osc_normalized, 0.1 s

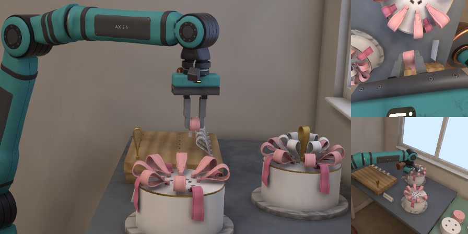R 540 -559 223, 1 2 -100, -98 19 -1, 23. Base. Camera 38 -1865 521, 32 93 -20, 95 -32 3

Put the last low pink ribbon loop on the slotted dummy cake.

[-0.028, -0.172, -0.003, -0.004, -0.004, 0.129, 0.63, 0.000, 0.000, 0.000]
